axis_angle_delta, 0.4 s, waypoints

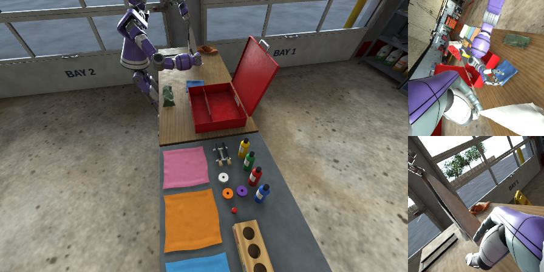R 419 -191 1044, -55 71 -43, 79 61 0, 15, tips 15 25 125, 15 68 126, 6 43 74, -10 40 66. L 440 -4 1250, 43 -3 -90, 7 100 0, 0, tips 10 -46 121, 20 -51 124, 6 -45 63, -10 -43 56. Base. Camera 277 -1668 1734, 10 64 -76, 98 -18 -2

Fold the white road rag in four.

right position: -1.5 1.1 0.5; rotation: 0.77 0.63 0.11 11.6; gripper: 1.3; thumb: 0.0 0.2 0.0; index: 0.0 -0.1 -0.1; middle: 0.0 0.0 0.0; ring: 0.0 0.0 0.0
left position: -2.6 0.1 4.6; rotation: 0.00 -0.02 -1.00 6.2; thumb: 0.7 -1.1 -0.5; index: 0.0 1.3 -0.6; middle: 0.0 0.0 0.0; ring: 0.0 0.1 0.1
